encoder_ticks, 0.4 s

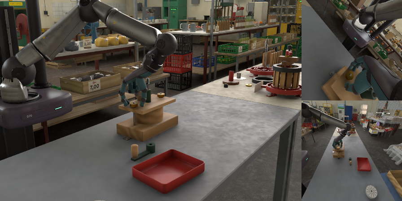R joints -60 52 -51 76 32 107 167, 427 224 127, 0 0 -100, -94 -34 0, 43, tips 15 18 124, 24 76 126, 6 76 125, -10 40 66, -21 39 60. Torso joints 598. Base. Camera 1155 -554 446, -62 74 -28, 77 64 -1
1368,2637,1465,2912,2414,3265,3950,43,15,18,124,24,76,126,6,76,125,-10,40,66,-21,39,60,598,0,0,2048

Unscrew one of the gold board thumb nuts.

1370,2637,1466,2913,2415,3264,3948,33,15,23,124,24,70,126,6,71,125,-10,40,65,-22,39,60,598,0,0,2048
